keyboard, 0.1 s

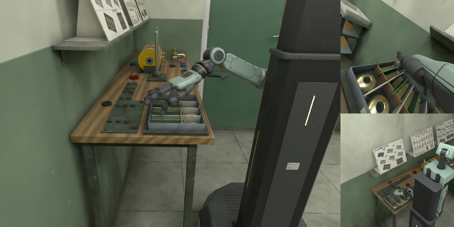R 30 367 801, -23 97 -13, -84 -26 -48, 11, tips 69 124 88, 27 124 149, 6 184 122, -22 173 116. Base. Camera 407, 1 43 90, 100 -2 0

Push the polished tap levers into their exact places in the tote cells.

> x1 index 0 -2 0
